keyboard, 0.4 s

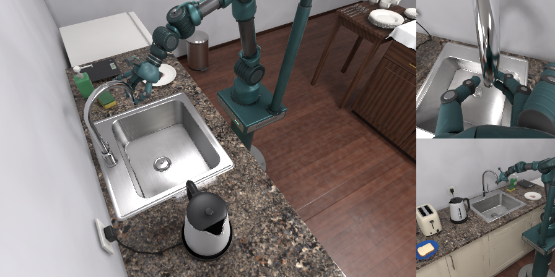R -286 671 724, -52 68 -51, -70 0 71, 27, tips 0 -20 144, 35 103 129, 12 25 147, -12 25 147, -35 102 129. Camera 1822, 0 79 61, 100 0 0

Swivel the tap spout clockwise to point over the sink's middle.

> d35 s42 e8 x7 thumb 0 5 0
